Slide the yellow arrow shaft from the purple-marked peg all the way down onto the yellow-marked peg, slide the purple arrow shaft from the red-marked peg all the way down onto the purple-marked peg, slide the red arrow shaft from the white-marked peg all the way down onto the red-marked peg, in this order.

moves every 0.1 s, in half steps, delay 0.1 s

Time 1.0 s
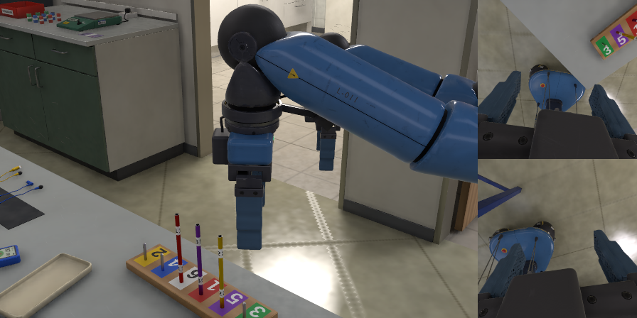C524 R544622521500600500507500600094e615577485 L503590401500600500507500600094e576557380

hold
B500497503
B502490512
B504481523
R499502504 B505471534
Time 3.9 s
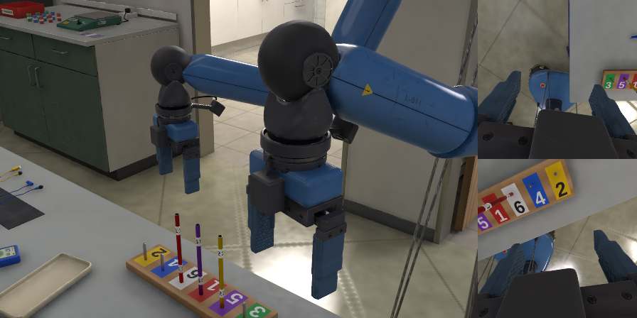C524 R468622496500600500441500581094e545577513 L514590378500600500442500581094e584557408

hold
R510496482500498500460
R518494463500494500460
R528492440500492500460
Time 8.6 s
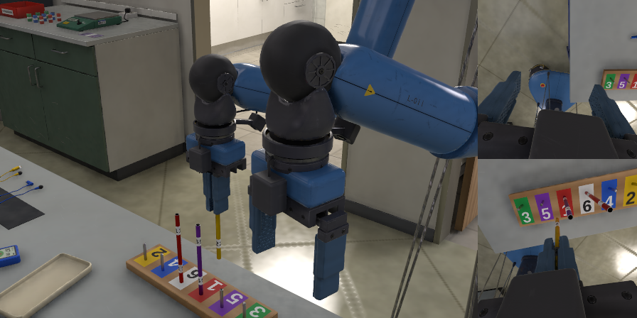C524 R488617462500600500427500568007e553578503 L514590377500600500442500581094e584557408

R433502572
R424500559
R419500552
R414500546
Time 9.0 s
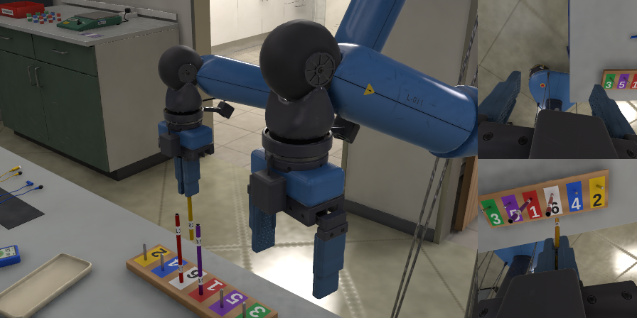C524 R473617477501600500427501568007e546576507 L514590378500600500442500581094e584557408

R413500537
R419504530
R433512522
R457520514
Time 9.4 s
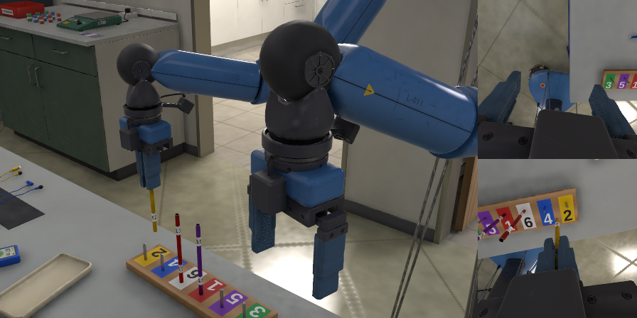C524 R455618485501600500427501568007e532569507 L514590378500600500442500581094e584557408

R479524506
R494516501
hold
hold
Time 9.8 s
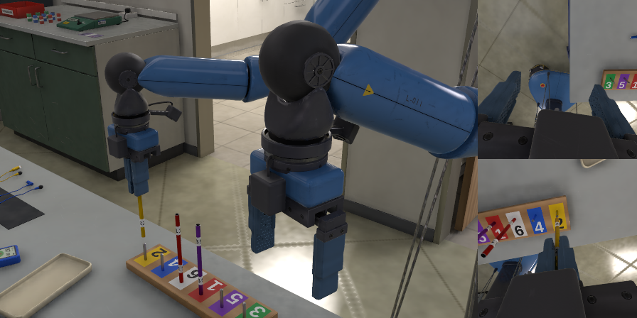C524 R450623486500600500427500568007e527565507 L514590377500600500442500581094e584557408

hold
R500500500
R500504500
R498506499
R500508500
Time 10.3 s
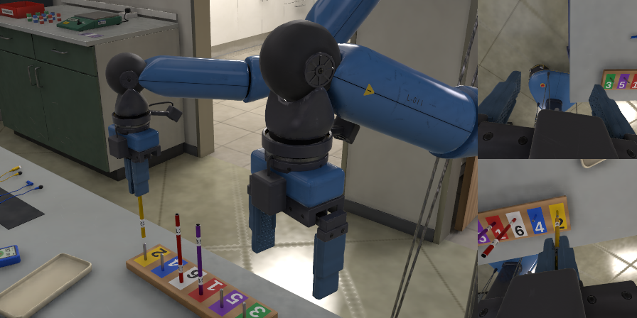C524 R450623486500600500427500568007e527566507 L514590378500600500442500581094e584557408

R500510500
R500512500
R500510500
R500510500
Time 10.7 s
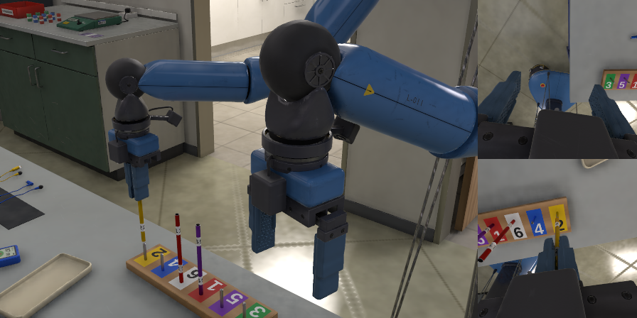C524 R450625486500600500427500568007e527565507 L514590377500600500442500581094e584557408

R502510501
R500508500
R500510500
R500510500
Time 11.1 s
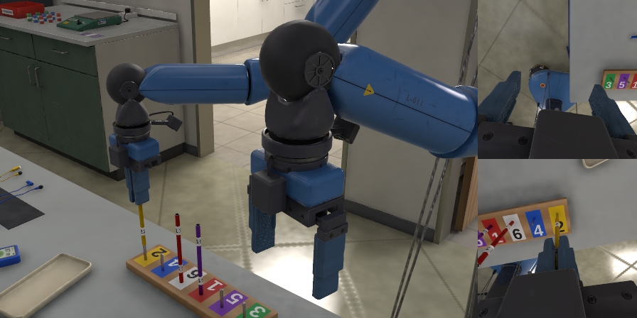C524 R450628486500600500427500568007e527565507 L514590377500600500442500581094e584557408

R501510498
R500510500
R500510500
R502510501
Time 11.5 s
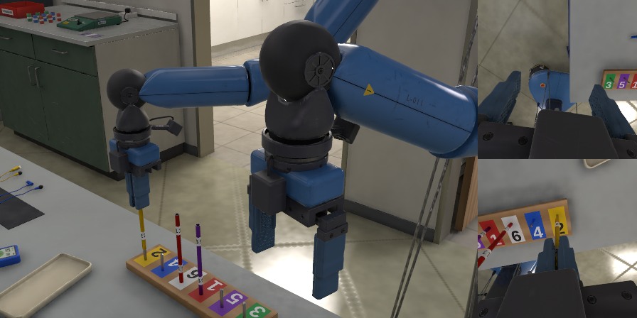C524 R450630486500600500427500568007e527565507 L514590378500600500442500581094e584557408

R502510501
R500510500
R500508500
R500510500
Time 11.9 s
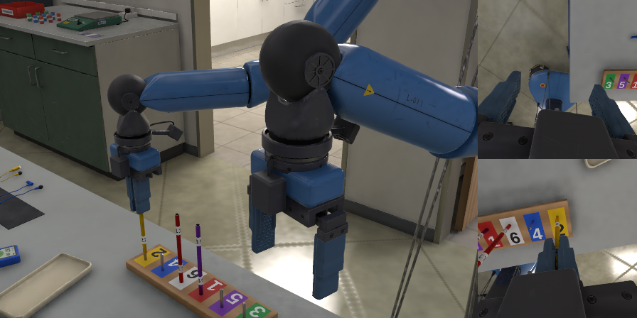C524 R450633486500600500427500568007e527565507 L514590377500600500442500581094e584557408

R500510500
R500510500
R503510500
R501510498
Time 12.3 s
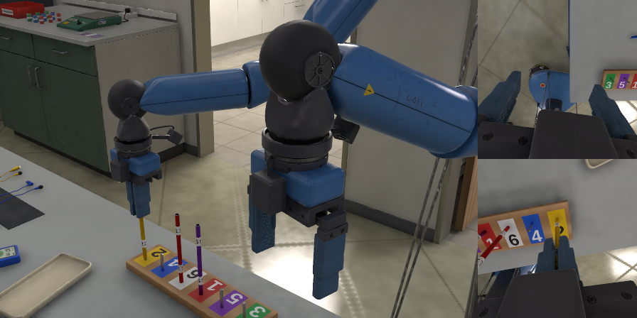C524 R450635486500600500427500568007e526565507 L514590378500600500442500581094e584557408

R500510500
hold
hold
R502502501500500500525
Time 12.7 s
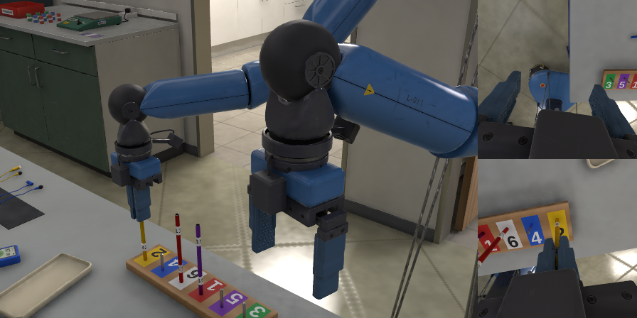C524 R450637486500600500427500568007e526564507 L514590377500600500442500581094e584557408

hold
hold
hold
hold
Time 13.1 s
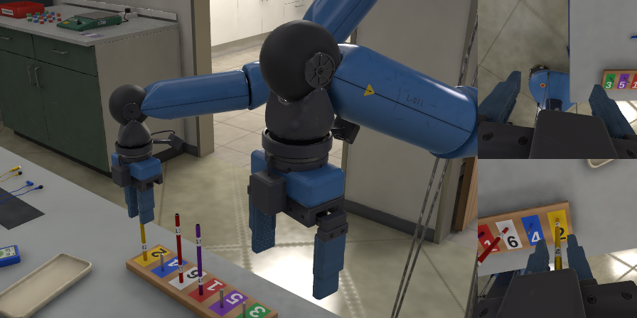C524 R450637486500600500427500568032e526565507 L514590377500600500442500581094e584557408

hold
R500496500
R500482500
R500462500
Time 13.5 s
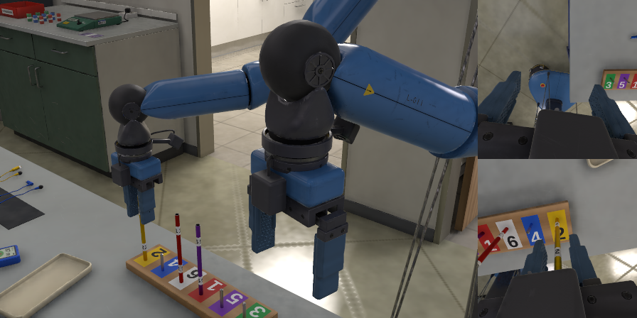C524 R450636486500600500427500568032e526565507 L514590377500600500442500581094e584557408

R500442500
R504428495
R520434482
R539452465
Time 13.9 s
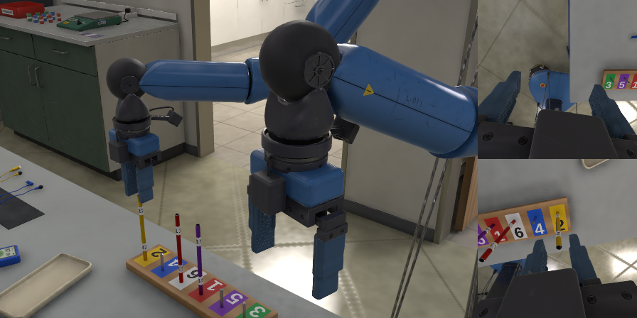C524 R451623485500600500427500568032e527566507 L514590378500600500442500581094e584557408

R559476447
R570494436
R574504431
R573506433
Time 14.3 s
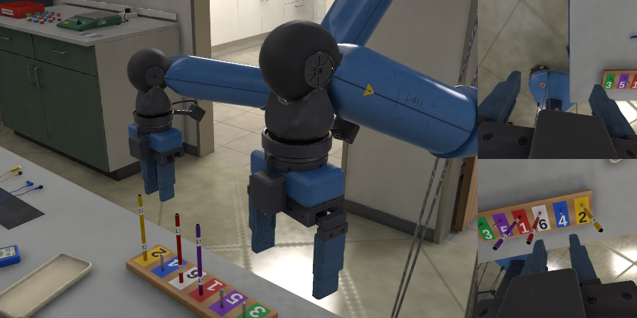C524 R464618473500600500427500568032e536570504 L514590377500600500442500581094e584557408

R565508439
R557508449
R542504462
R529502474
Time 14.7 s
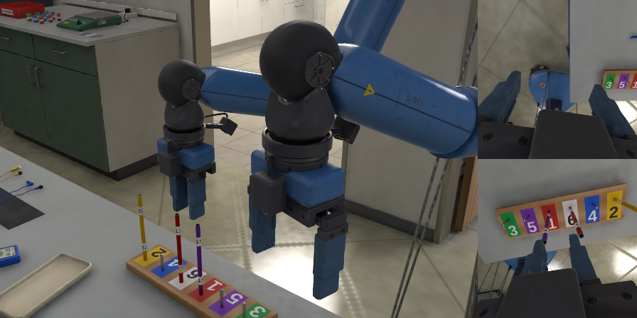C524 R478620460500600501427500568032e545574501 L514590377500600500442500581094e584557408

R513502487
R504502495
R500500500
hold
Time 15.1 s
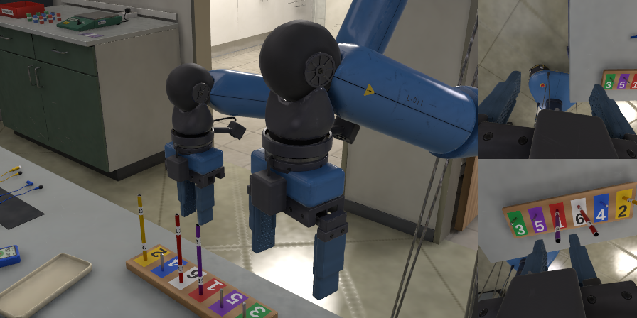C524 R480620458500600500427500568032e547575500 L514590377500600500442500581094e584557408

hold
hold
R502516501
R502534501
R502550501
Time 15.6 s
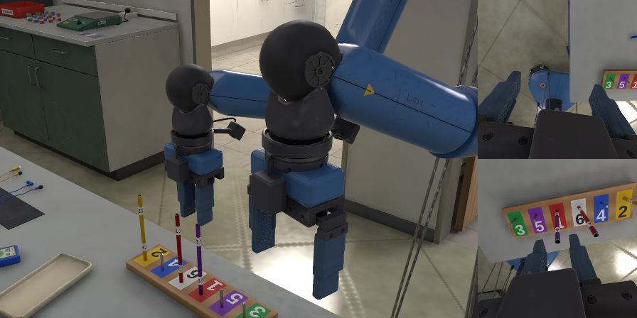C524 R480622458500600500427500568032e547575500 L514590377500600500442500581094e584557408

R500558500
R500550500
R500532500
R500514500
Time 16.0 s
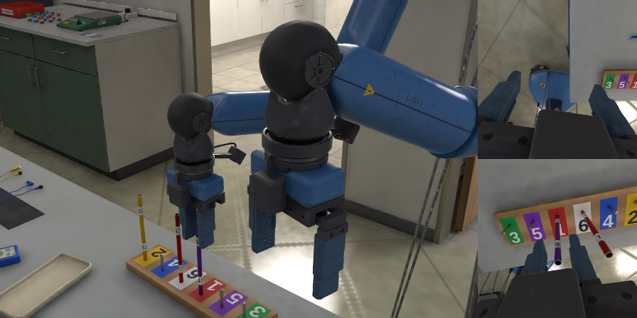C524 R480633458501600500427500568032e548575501 L514590377500600500442500581094e584557408

hold
R502500501
hold
hold
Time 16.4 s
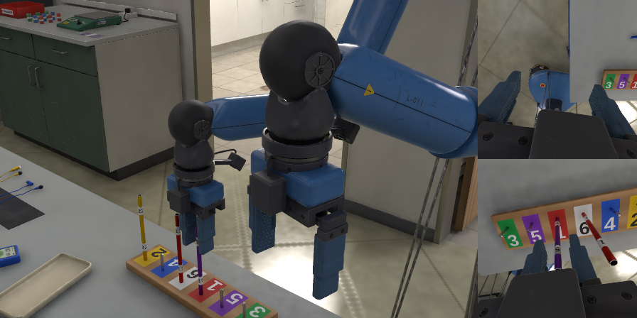C524 R480635458500600500427500568032e548575501 L514590377500600500442500581094e584557408

hold
R500498500500500500468
hold
hold
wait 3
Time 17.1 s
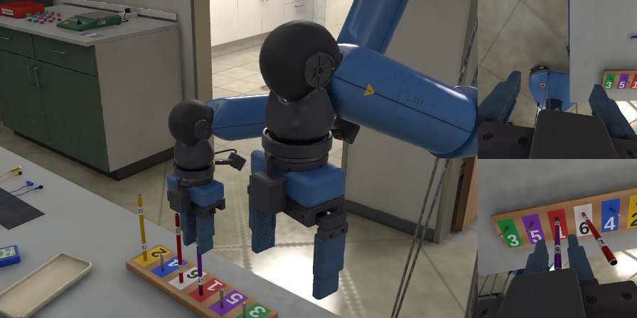C524 R480635458500600500427500568021e548575501 L514590377500600500442500581094e584557408

hold
hold
R500490500
R500472500
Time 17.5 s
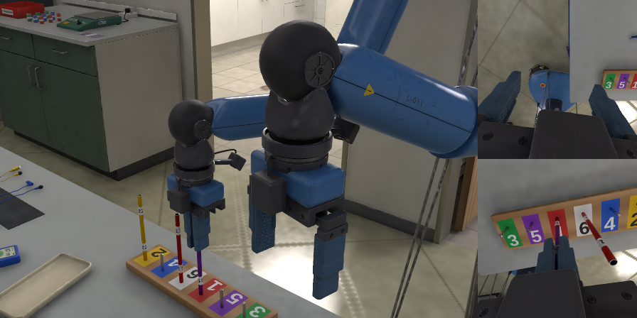C524 R480635458500600500427500568007e548575501 L514590377500600500442500581094e584557408

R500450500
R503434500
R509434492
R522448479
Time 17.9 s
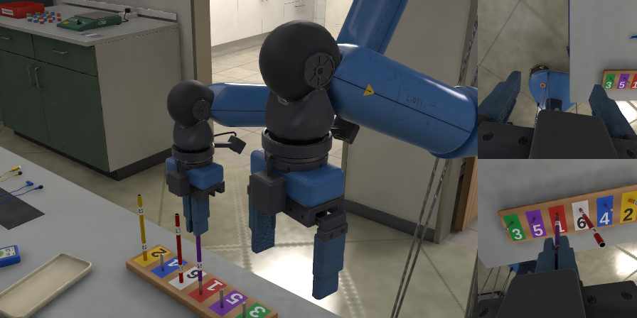C524 R480625458500600500427500568007e547575501 L514590377500600500442500581094e584557408

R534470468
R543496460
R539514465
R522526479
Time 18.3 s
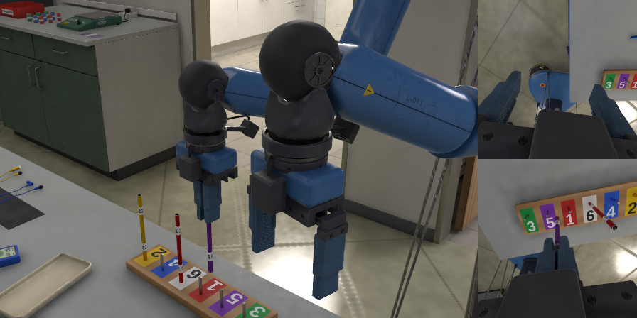C524 R487618451500600500427500568007e550576498 L514590378500600500442500581094e584557408

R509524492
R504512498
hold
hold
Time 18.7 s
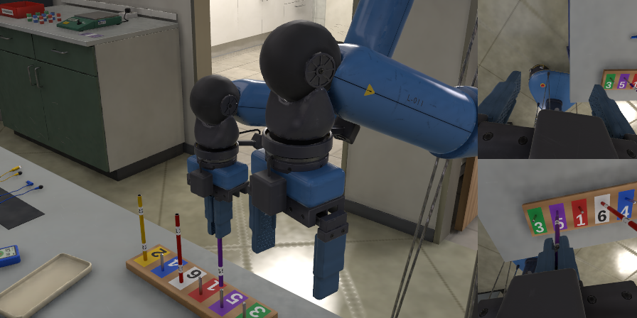C524 R490623448500600500427500568007e552576498 L514590377500600500442500581094e584557408

hold
R500500500
R500504500
R499508502
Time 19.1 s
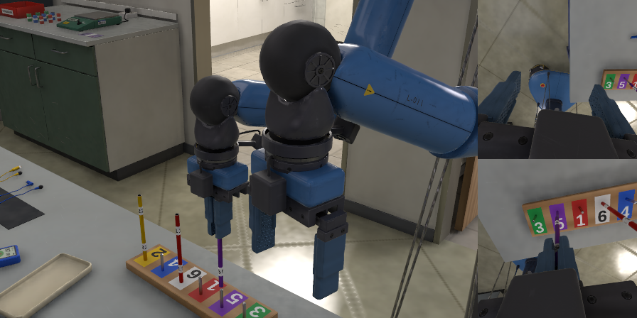C524 R490623448500600500427500568007e552576498 L514590377500600500442500581094e584557408

R499510502
R500510500
R500510500
R502510501
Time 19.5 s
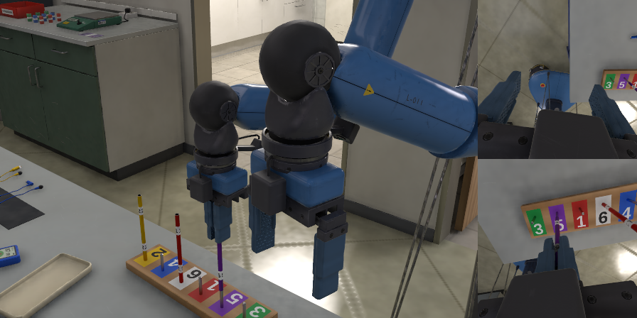C524 R490625449501600500427500568007e552576498 L514590378500600500442500581094e584557408

R502510501
R500510500
R500508500
R500508500
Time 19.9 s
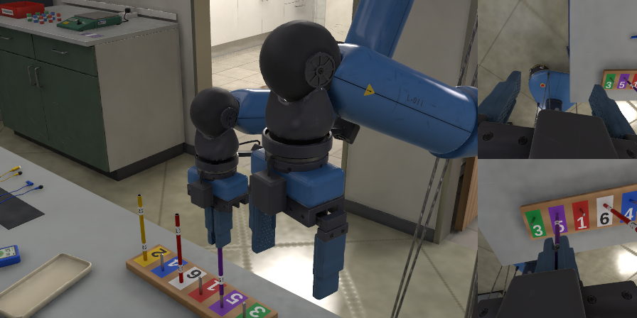C524 R490628449501600500427500568007e552576499 L514590377500600500442500581094e584557408

R500510500
R500510500
R500508500
R500508500
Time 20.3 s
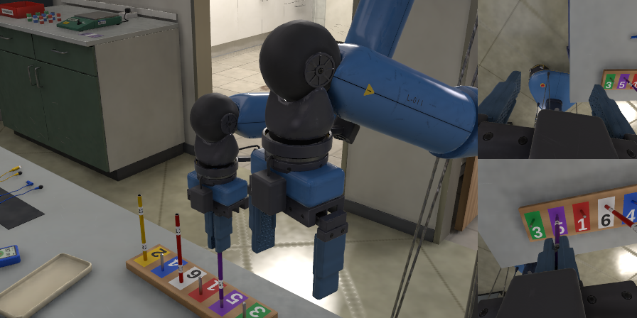C524 R490630449501600500427500568007e552576499 L514590377500600500442500581094e584557408

R500510500
R500510500
R500508500499500502500
R502508501
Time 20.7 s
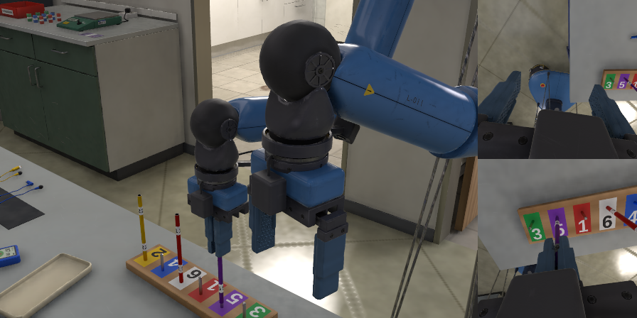C524 R490632449500600500427500568007e552577499 L514590377500600500442500581094e584557408

R500510500
R500510500
R500508500
R500506500
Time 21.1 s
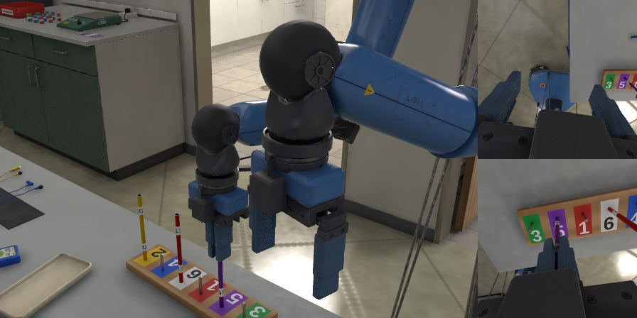C524 R490634449500600500427500568007e553577499 L514590377500600500442500581094e584557408

R500504500
hold
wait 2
R500500500
hold
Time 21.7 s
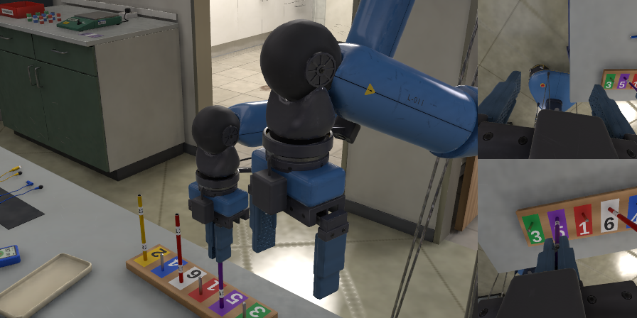C524 R490635449500600500427500568007e552577499 L514590378500600500442500581094e584557408

hold
hold
R500500500500500500525
hold
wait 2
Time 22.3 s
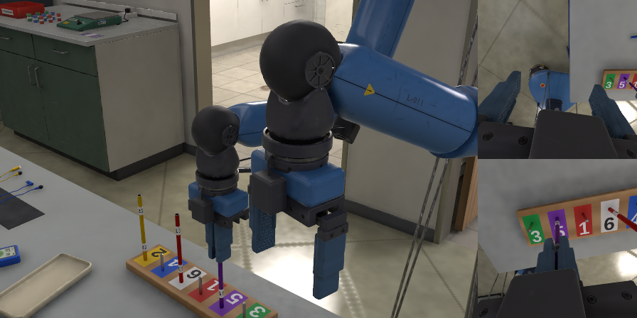C524 R490635449500600500427500568011e552577499 L514590377500600500442500581094e584557408

hold
hold
R500494500
R500478500
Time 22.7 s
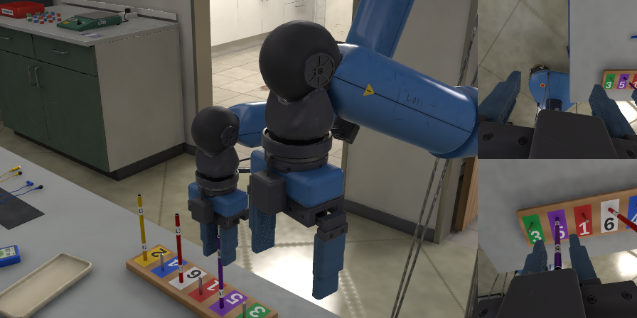C524 R490635449500600500427500568032e552577499 L514590377500600500442500581094e584557408

R500460500
R502446501
R495442506
R478448521
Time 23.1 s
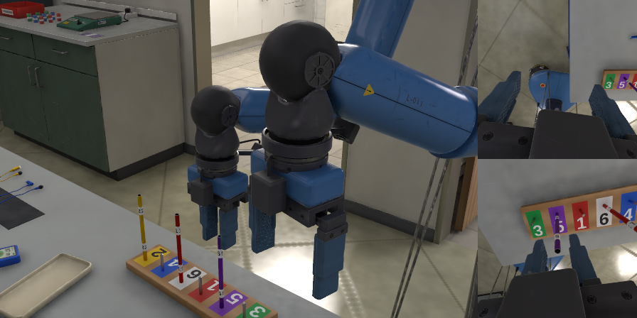C524 R490625449500600500427500568032e552577499 L514590377500600500442500581094e584557408

R461462538
R444484553
R438500557
R443506554
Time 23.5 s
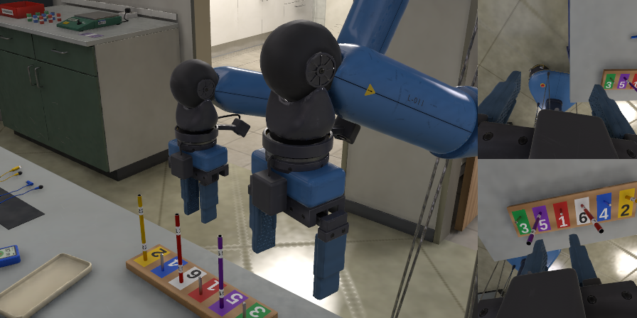C524 R480619458500600500427500568032e547575500 L514590377500600500442500581094e584557408

R455506546
R468504533
R481504520
hold
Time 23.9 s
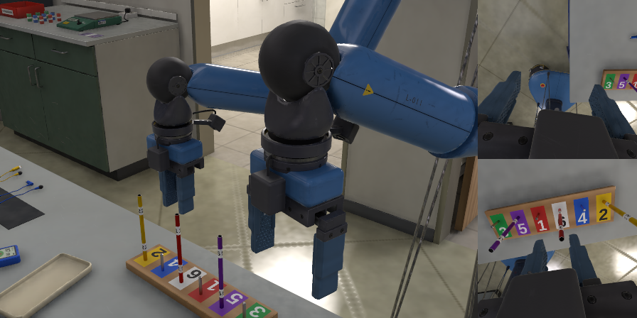C524 R471620467500600500427501568032e542573502 L514590378500600500442500581094e584557408

hold
R500498500
hold
R500506500
R500522500
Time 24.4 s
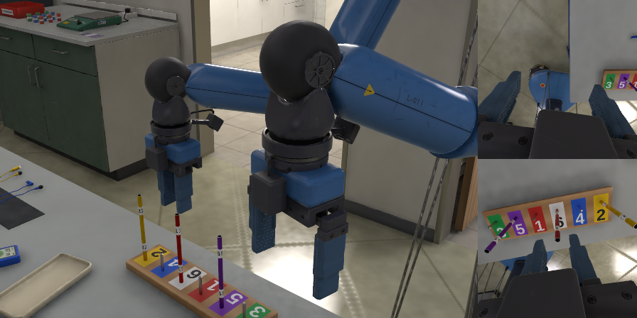C524 R470620467500600500427500568032e541573502 L514590377500600500442500581094e584557408

R500538500
R500552500
R500556500
R500544500
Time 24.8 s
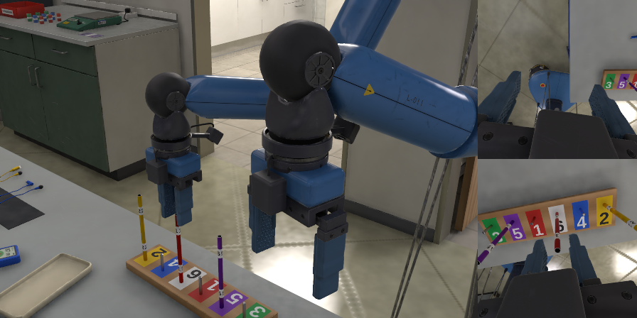C524 R470628467500600500427500568032e542573503 L514590377500600500442500581094e584557408

R500526500
R500512500
hold
hold
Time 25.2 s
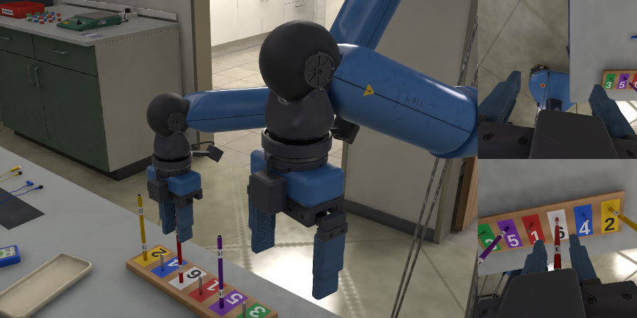C524 R470635467500600500427500568032e542573503 L514590377500600500442500581094e584557408

hold
hold
R500500500500500500468
hold
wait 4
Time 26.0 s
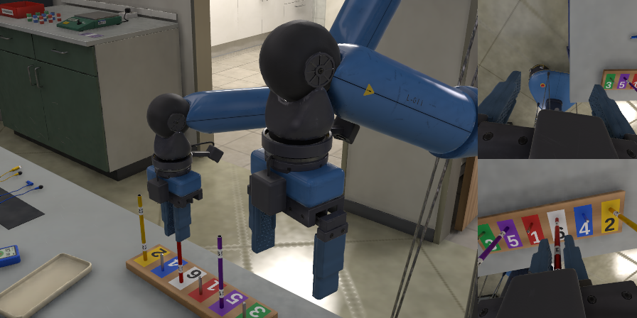C524 R470635467500600500427500568012e542573503 L514590377500600500442500581094e584557408

hold
hold
R502492501
R502474501
